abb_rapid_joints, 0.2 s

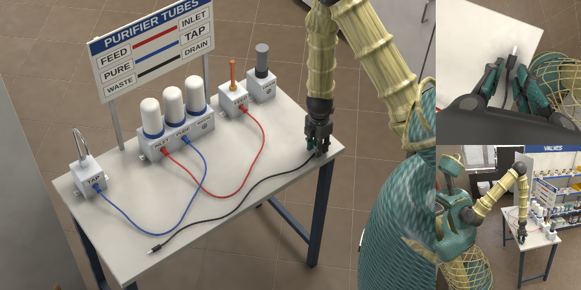R joints 138 18 -27 135 52 -2 40, 422 -470 29, -4 -4 -100, -83 56 1, 29. Torso joints 667. Camera 187 924 1707, 25 -59 -77, -93 -36 -3
MoveAbsJ [138.3,18.3,-26.8,134.8,52.3,-2.3,39.8], vmax, fine, tool0;
g_MoveTo 28.6;
Set_torso [667.3];

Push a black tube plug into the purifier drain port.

MoveAbsJ [138.0,19.8,-26.0,134.7,52.2,-0.6,39.5], vmax, fine, tool0;
